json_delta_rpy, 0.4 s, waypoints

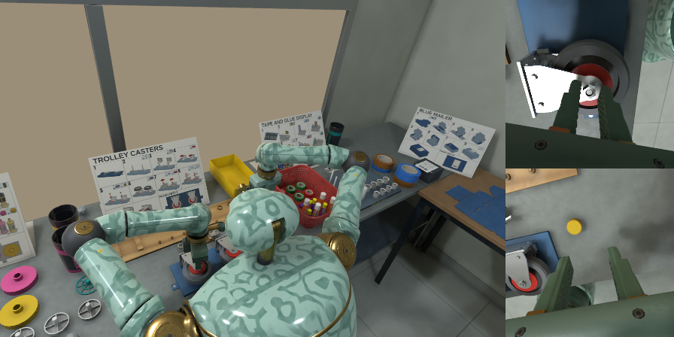R 469 -255 176, 1 0 -100, -1 -100 0, 40. L 394 47 80, 0 0 -100, -96 28 0, 20. Base. Camera -184 315 926, 64 -50 -58, -55 -83 10

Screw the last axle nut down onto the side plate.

{"right": {"position": {"x": -0.2, "y": 0.2, "z": 0.3}}, "left": {"position": {"x": -1.0, "y": 0.3, "z": -0.2}, "rotation": {"roll": 0.4, "pitch": -0.1, "yaw": 53.6}}, "base": {"forward": 0.0, "left": -0.2, "turn_left": 0.0}}
